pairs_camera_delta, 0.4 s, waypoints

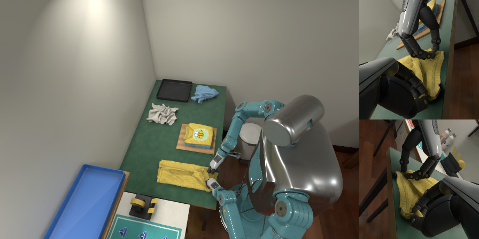R 216 322 1237, -2 67 74, -77 46 -44, 2, tips 16 42 121, 20 58 123, 4 60 124. L 191 410 1169, 1 56 83, 50 71 -49, 5, tips 16 -40 121, 21 -57 123, 4 -62 124. Base. Camera 1195, -5 -62 -78

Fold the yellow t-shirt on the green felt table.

R: position x=+0 y=+2 z=+3 rotation rx=+0.1 ry=+0.1 rz=-0.1 grip=+6 thumb thumb_x=-1 thumb_y=-6 thumb_z=+3 index index_x=+0 index_y=+2 index_z=+1 middle middle_x=+0 middle_y=-1 middle_z=+1 | L: position x=-1 y=+3 z=+3 rotation rx=-0.2 ry=+0.1 rz=-0.1 grip=+4 thumb thumb_x=-1 thumb_y=+4 thumb_z=+2 index index_x=+0 index_y=+0 index_z=+1 middle middle_x=+0 middle_y=+2 middle_z=+1 | base forward=+0 left=+0 turn_left=+0.0
